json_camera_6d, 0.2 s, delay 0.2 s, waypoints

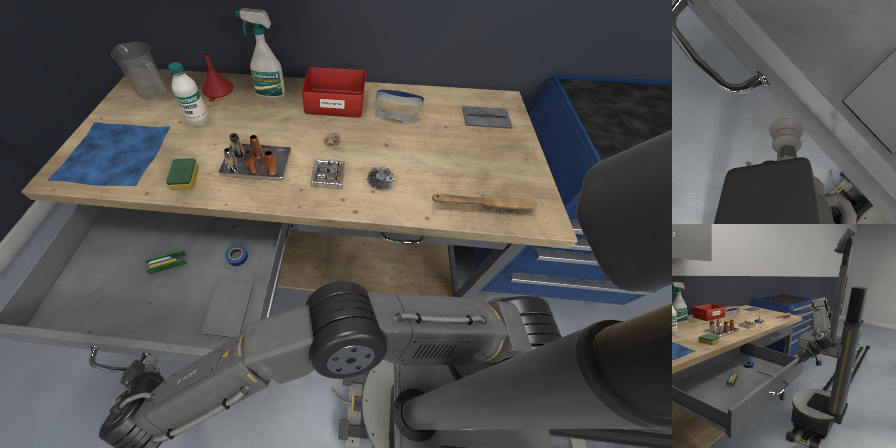R -386 290 638, -44 -6 89, 61 -75 25, 40. Base. Camera 810, 0 -56 -83
{"arm": {"position": [-0.386, 0.290, 0.638], "rotation": [-0.657, -0.656, -0.371, 0.610, -0.752, 0.250], "gripper": 0.040}, "base": [0.000, 0.000, 0.000]}

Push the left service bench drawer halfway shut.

{"arm": {"position": [-0.387, 0.316, 0.677], "rotation": [-0.602, -0.633, -0.487, 0.623, -0.753, 0.211], "gripper": 0.040}, "base": [0.000, 0.000, 0.000]}
